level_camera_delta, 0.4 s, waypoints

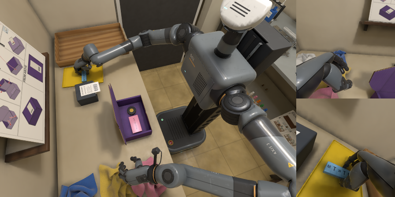R -416 836 659, 0 100 1, -100 0 2, 14, tips 16 25 123, 25 68 124, 6 44 73, -13 40 65. L -62 702 72, -38 76 53, 82 0 58, 29, tips 17 -24 124, 26 -69 125, 6 -70 125, -15 -69 121. Base. Camera 857, 3 87 49, 100 -4 0

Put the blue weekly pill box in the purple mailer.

R500473500500500499486t503518495i499483495m500500496r500500496 L500500500500500500501t500500500i500499500m500500500r500500500 B500500500
